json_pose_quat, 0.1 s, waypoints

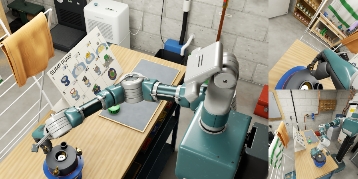R 633 128 165, -1 -1 -100, 99 -11 -1, 4, tips 11 34 124, 16 62 126, 7 43 68, -10 41 61, -22 40 55. Base. Camera -15 619 1194, 33 -64 -70, -89 -45 -1
{"arm": {"position": [0.633, 0.128, 0.165], "rotation": [0.001, -0.746, -0.666, 0.006], "gripper": 0.004, "thumb": [0.011, 0.034, 0.124], "index": [0.016, 0.062, 0.126], "middle": [0.007, 0.043, 0.068], "ring": [-0.010, 0.041, 0.061], "little": [-0.022, 0.040, 0.055]}, "base": [0.000, 0.000, 0.000]}

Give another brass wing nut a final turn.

{"arm": {"position": [0.633, 0.129, 0.166], "rotation": [-0.004, -0.858, -0.514, 0.007], "gripper": 0.000, "thumb": [0.016, 0.040, 0.123], "index": [0.017, 0.054, 0.124], "middle": [0.007, 0.044, 0.070], "ring": [-0.010, 0.041, 0.062], "little": [-0.021, 0.040, 0.056]}}
